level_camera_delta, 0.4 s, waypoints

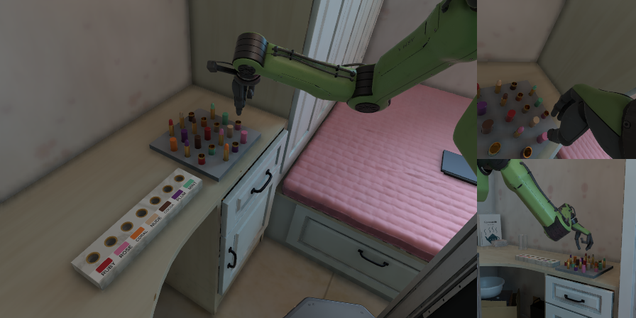R 32 454 726, 0 100 -1, 5 1 100, 25, tips 15 27 124, 23 66 126, 6 67 125, -10 40 66. Camera 601, 4 67 74, 100 -6 0

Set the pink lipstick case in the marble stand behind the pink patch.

R505543572501529500501t500500500i500500500m500500500r500500500
